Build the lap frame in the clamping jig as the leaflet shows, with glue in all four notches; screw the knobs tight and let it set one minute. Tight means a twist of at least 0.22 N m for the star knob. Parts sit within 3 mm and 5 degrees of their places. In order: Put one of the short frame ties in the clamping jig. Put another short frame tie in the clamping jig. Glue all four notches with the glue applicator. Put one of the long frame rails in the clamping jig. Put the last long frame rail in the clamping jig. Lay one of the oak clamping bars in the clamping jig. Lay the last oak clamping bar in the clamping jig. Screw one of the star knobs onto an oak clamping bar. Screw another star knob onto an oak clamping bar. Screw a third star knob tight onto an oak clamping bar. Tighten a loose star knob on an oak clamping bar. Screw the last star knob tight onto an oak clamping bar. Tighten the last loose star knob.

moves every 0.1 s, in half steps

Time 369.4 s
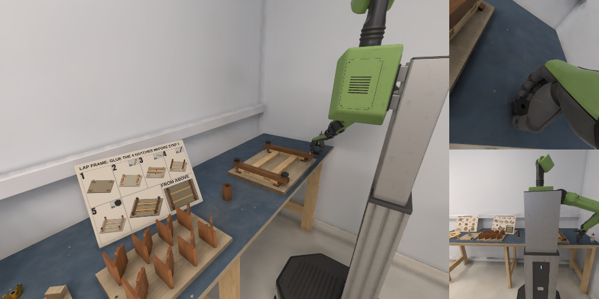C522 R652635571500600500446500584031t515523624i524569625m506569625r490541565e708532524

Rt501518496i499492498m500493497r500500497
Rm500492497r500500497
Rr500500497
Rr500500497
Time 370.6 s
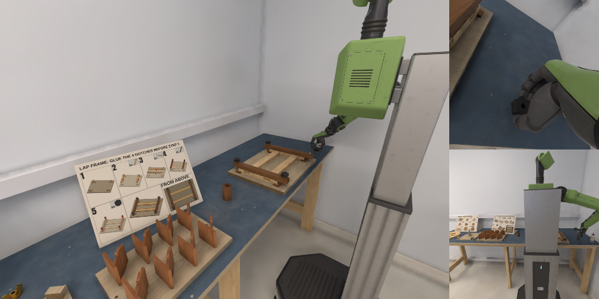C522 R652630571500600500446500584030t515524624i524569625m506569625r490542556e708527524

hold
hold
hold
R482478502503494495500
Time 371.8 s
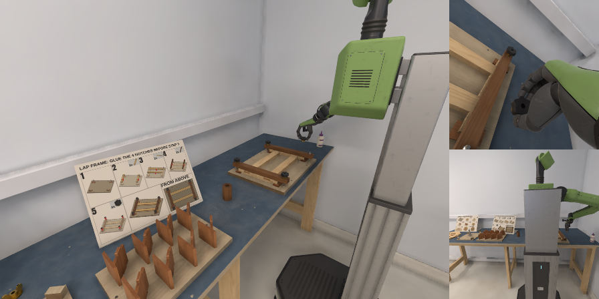C522 R622604556501599511432492573030t515524624i524569625m506569625r490542556e702520534

R490486414492494502500
R520524430488502501500
R536548449485510499500
R538552465485510499500
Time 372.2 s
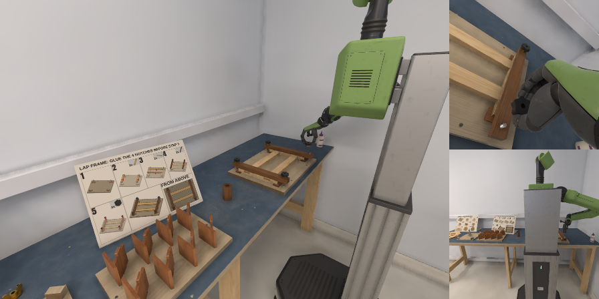C522 R625608540501600503434498575030t515524624i524569625m506569625r490542556e708529523

R527538476490508500500
R514520487
hold
hold
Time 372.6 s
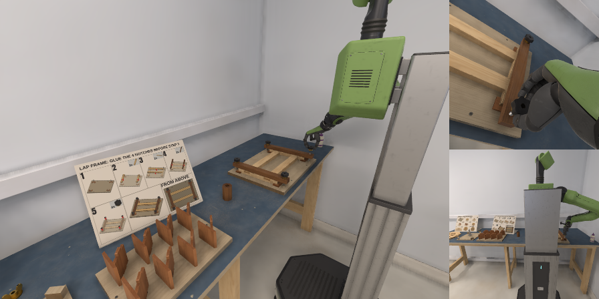C522 R627612538501600500436501576030t515524624i524569625m506569625r490542556e711533517

hold
R500504500500494500500
R500506498500488500500
R500508498502486500500
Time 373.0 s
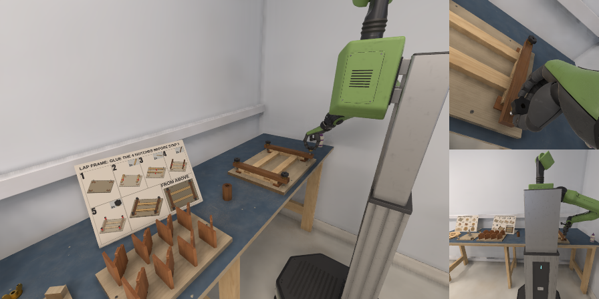C522 R627613538501600500432501574030t515524624i524569625m506569625r490542556e711532518

R500508500502486500500
R500506500500484500500
R500504500500484500500
R500504500500486500500
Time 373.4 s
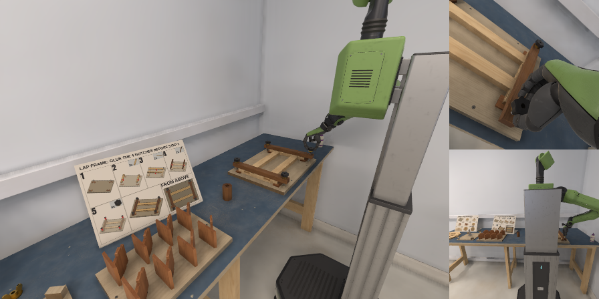C522 R627614538501600501424500565030t515524624i524569625m506569625r490542556e710529520

R500504500
R500506500500506502500
R500506498500518502500
R500504498500516502500
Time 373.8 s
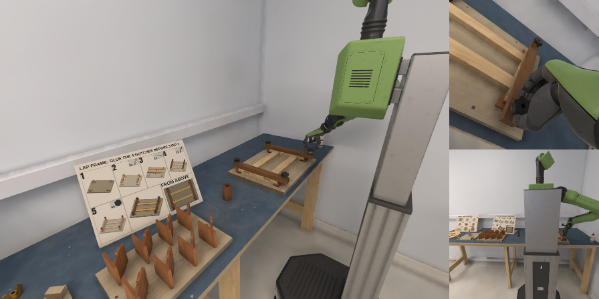C522 R627615538500600501427499569030t515524624i524569625m506569625r490542556e711532517

hold
hold
hold
hold
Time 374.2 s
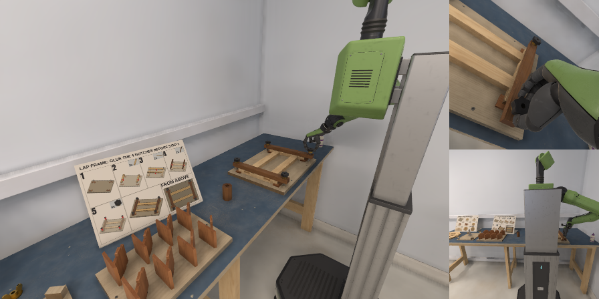C522 R627616538499600501428499570030t515524624i524569625m506569625r490542556e711534515

R500502500502508500500
R500502500502516500500
R500504498500518498500
R500504498500518498500
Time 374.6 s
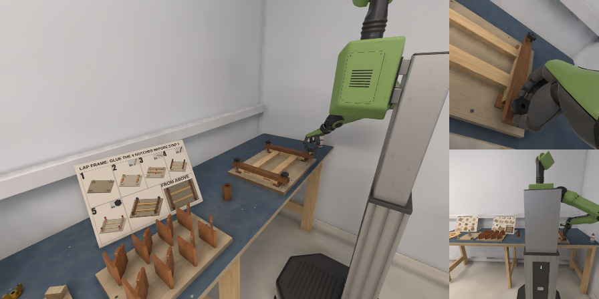C522 R627616538500600501436499577030t515524624i524569625m506569625r490542556e711539510

R500506500500514498500
R500506500500510500500
R500506500
R500504500500502500500
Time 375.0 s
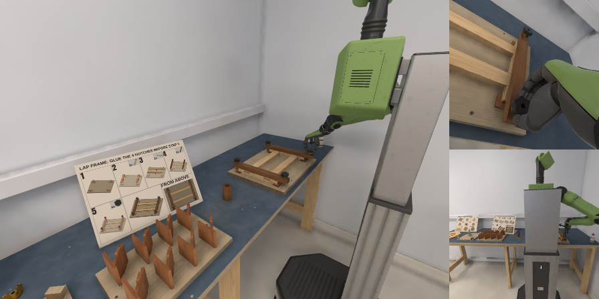C522 R627617538501600501441500581030t515524624i524569625m506569625r490542556e711544505

hold
R500500498
R500500498
hold
Rt500512497i500494499m499493498r500501500
Rt500504500i500498500m500498500r500501500
R502500500498500502500t500499500i500501500m500501500r500499500
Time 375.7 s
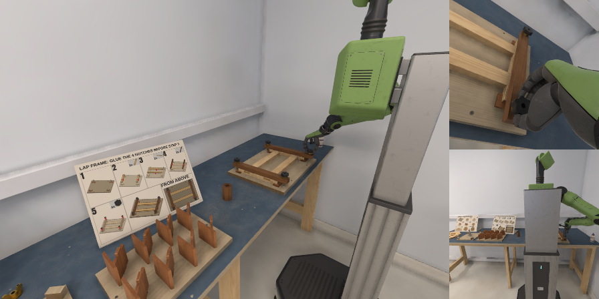C522 R627618538501600501441500581031t515524624i524569625m506569625r490543556e711545505

Rt500498500i500502500m501502500r500499500
R499500496t500497500i500503500m500503500
R485500479
R478500464
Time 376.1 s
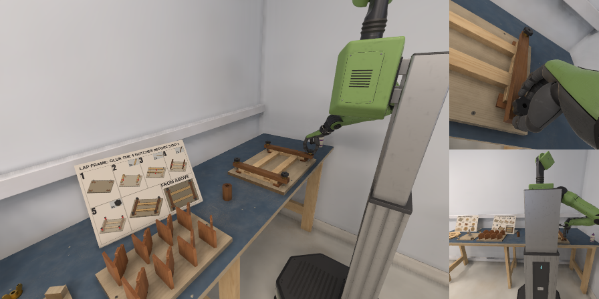C522 R626618536500600500441500581037t515521624i524573625m506574626r490542556e710546502

R503498477498498498500
R536498505495498495500m500497499
R548500531495500495500m500493498
R543504546497504495500m499488497
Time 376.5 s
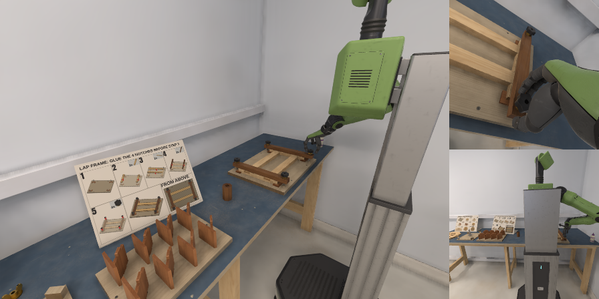C522 R629617536501600498440503580045t515520624i526579626m507581627r490542556e712539509

R523504542502504498500i498493499m499488497
R496500528505502503500i498492499m500498500
R467498507508502507500i499499500m500502501r500499504
R450500488509504504500i500501500m500504501r500499505
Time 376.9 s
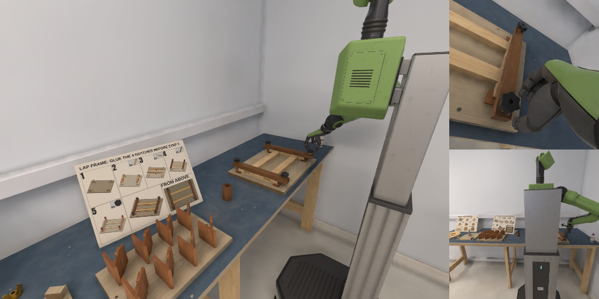C522 R630618542500600500442500581037t515520624i523572625m506572625r490542557e711538512

R449500470t500499500i500502500r500499505
R456498458t505502500r500499505
R481498459498498498500t506506500
R510500469496496499500
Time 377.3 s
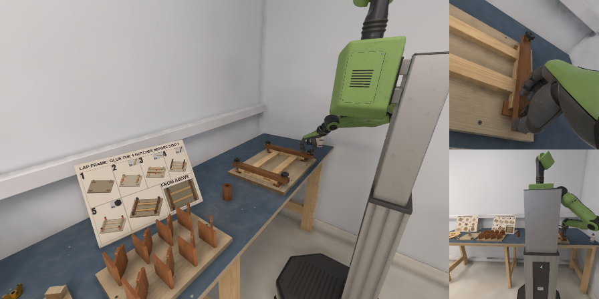C522 R622618535500600502442499582040t515519624i523574625m506574625r490540564e707554495

R537502492493496497500t500501500r500500502
R552500511493496497500
R552502532495500495500
R542504542497504495500m499491498
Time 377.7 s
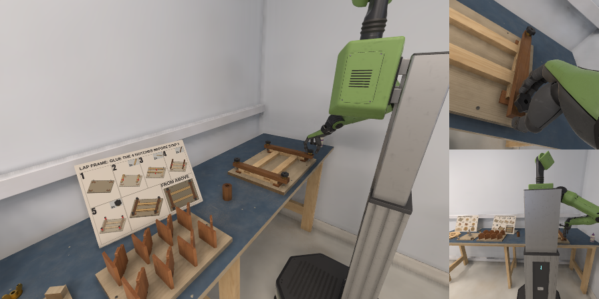C522 R628617535501600498440502580045t515520624i524578626m507583627r490540566e712539509

R521504540500504498500m499491498
R496500529505502503500i499494500m500498500
R469498509510502506500i500499500m500501501
R452500488509504504500
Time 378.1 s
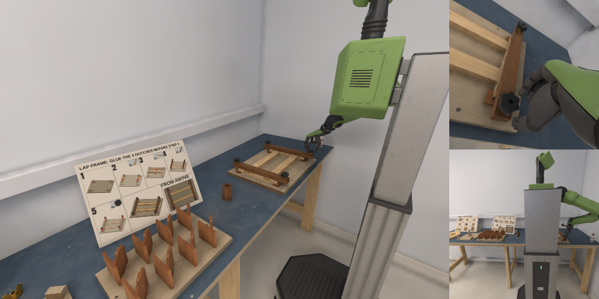C522 R631618542501600499441501581038t515520624i523573625m506573625r490540566e711538512

R448500466m500501500
R456498456
R479498462498498500500t505506500
R510500471496496499500t502502500
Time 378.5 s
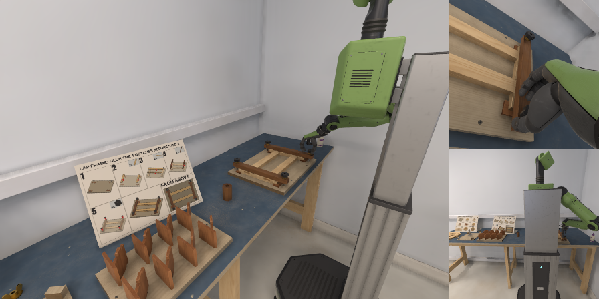C522 R622618535500600502442498582040t515519624i524574625m506574625r490540566e707554495

R539502492495496497500
R552500511493496497500t500499500
R549502530495500495500t499500500
R542504542497504495500m499491499
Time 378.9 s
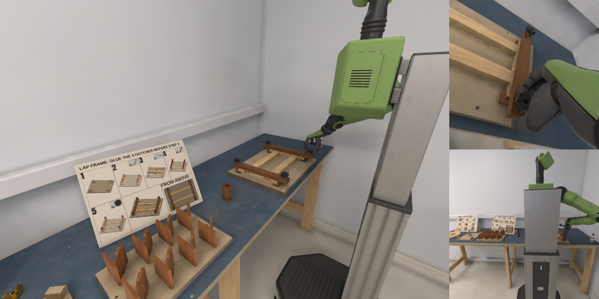C522 R629617536501600498440502580045t515519624i525580626m507580626r490540566e712539509

R521504540500504498500m499492499
R496500529505502503500i499494500m500498500
R469498507508504507500i500499500m500501500
R450500486509504504500
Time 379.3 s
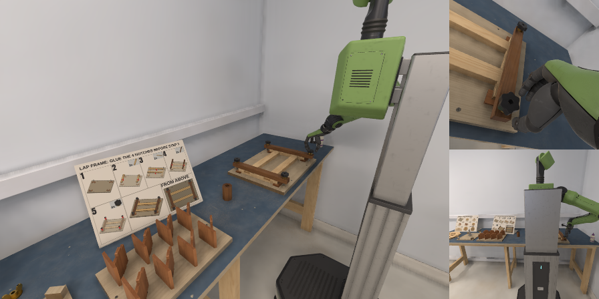C522 R631618542501600499441501581039t515520624i524574625m506573625r490540566e711538512

R448500468
R456498456t504502500
R481500461498498498500t506506500
R506500470496496499500
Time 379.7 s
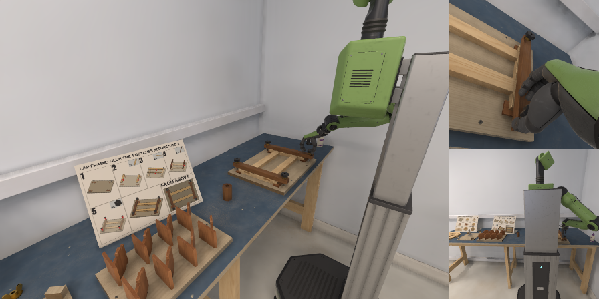C522 R622618535500600502442499582040t515519624i524574625m506574625r490540566e707554495

R515500483t500501500
hold
R502500498
hold
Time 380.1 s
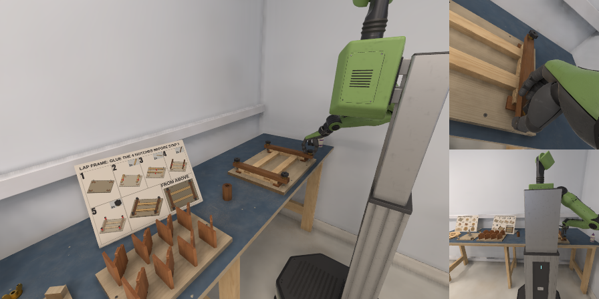C522 R624618533500600500441500581040t515520624i524574625m506575625r490540566e709552495

Rm500499500
hold
R502502500
R502502500500500500500
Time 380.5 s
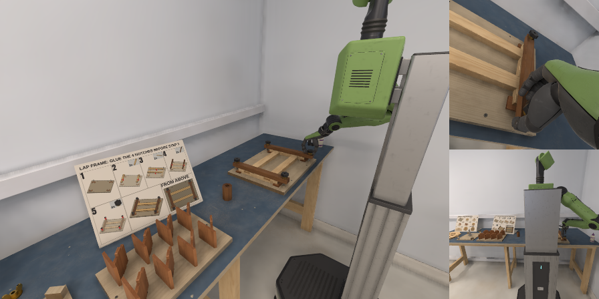C522 R623618532500600500441500581039t515520624i524574625m506575625r490540566e709552495

hold
hold
R524500509498500498500
R547500518495498497500
